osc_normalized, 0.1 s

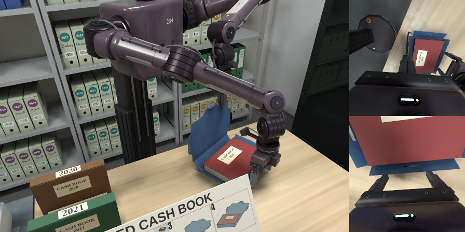R 598 -15 30, 0 0 -100, 1 100 0, 105. L 365 77 179, 7 0 -100, 100 -1 7, 1. Base. Camera 821 -669 693, -58 61 -54, 74 68 -3

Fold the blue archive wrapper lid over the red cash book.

[0.000, 0.000, 0.000, 0.000, 0.000, 0.000, -0.92, 0.042, -0.001, 0.010, -0.002, 0.047, -0.003, 1.00, 0.000, 0.000, 0.000]
